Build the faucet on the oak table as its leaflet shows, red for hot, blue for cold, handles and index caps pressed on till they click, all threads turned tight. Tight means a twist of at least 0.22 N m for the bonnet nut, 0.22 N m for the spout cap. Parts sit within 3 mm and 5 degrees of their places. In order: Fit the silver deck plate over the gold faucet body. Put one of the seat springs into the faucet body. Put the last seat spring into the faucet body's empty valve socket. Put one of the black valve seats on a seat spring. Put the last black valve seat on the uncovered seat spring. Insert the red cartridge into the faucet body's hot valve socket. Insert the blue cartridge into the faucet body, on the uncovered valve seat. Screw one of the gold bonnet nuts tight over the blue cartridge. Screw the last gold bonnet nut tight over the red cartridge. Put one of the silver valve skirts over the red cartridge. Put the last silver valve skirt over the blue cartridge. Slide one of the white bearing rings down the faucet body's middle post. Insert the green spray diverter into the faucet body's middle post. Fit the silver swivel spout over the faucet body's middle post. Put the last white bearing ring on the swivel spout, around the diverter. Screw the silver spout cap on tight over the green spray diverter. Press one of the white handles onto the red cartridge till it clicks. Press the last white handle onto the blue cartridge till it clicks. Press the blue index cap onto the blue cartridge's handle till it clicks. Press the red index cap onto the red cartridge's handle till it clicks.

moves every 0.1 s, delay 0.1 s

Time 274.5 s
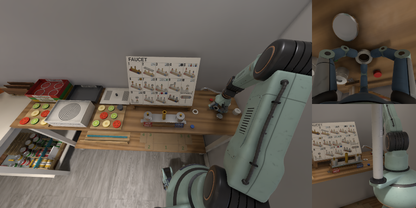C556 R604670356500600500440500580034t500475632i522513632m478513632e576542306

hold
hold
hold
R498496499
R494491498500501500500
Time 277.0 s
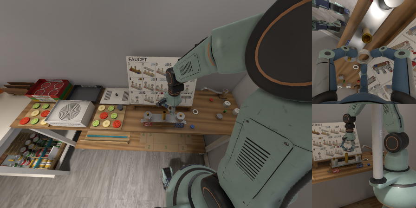C556 R514636332501600501496500600034t500475632i522513632m478513632e536513274

R490501498
hold
hold
Rm502497499
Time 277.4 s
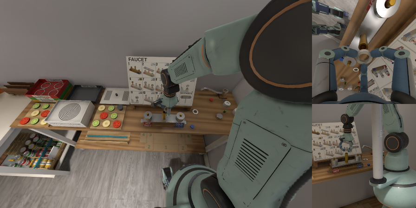C556 R510636331500600500498500600034t500475632i522513632m478513632e534513274

R500500500
R496501497499500500500
R492501494498500501500
R491501494
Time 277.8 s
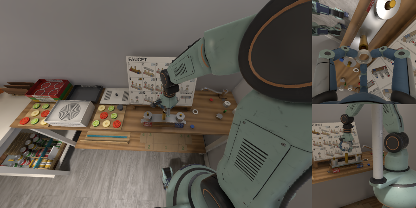C556 R508637330500600499498501600034t500475632i522513632m477512632e534513274

R493502495499500501500
R495505497
R498507499
R500508500
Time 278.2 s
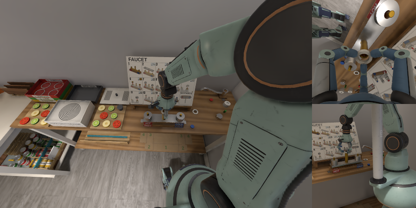C556 R506638329499600498498502600034t500475632i522513632m477512632e533513275

R501507500
R500504500
hold
R500500500
